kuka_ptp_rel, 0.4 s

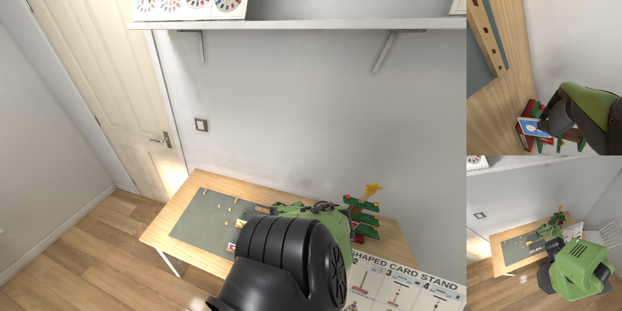R joints -36 47 68 -80 75, -23 -644 109, -81 -15 -57, 14 -99 5, 0, tips 15 37 124, 17 51 125, 6 45 62, -10 43 55. Torso joints 892. Base. Head -60 39. Camera 92 -75 879, 39 -68 -63, -87 -49 0

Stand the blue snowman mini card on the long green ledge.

PTP_REL {A1 -5.45, A2 0.89, A3 2.47, A4 0.13, A5 5.27}
